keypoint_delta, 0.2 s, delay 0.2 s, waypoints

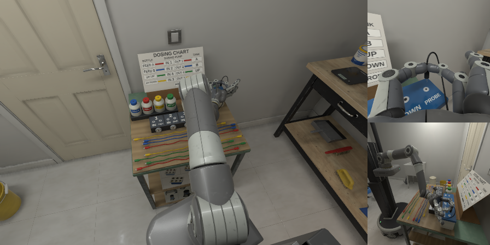R 244 710 926, 36 -11 93, 93 0 -36, 0, tips 0 -15 158, 30 95 176, 0 5 161, -30 95 176. Base. Head -28 50. Camera 1665, 0 77 64, 100 0 0

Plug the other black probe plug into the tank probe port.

R500504500502501501502500500t500517490m500474480r500501500 B500500499 E501500
